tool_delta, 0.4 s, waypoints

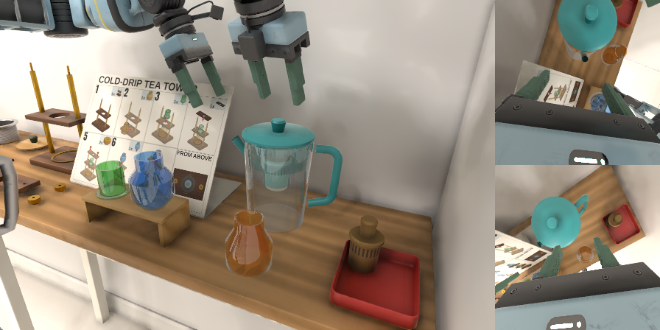R 54 115 549, 26 93 26, 72 -1 -69, 60. L -80 150 691, 41 90 -15, -33 -1 -94, 100. Base. Camera 412, 0 41 91, 100 0 0

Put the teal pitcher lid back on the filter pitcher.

done
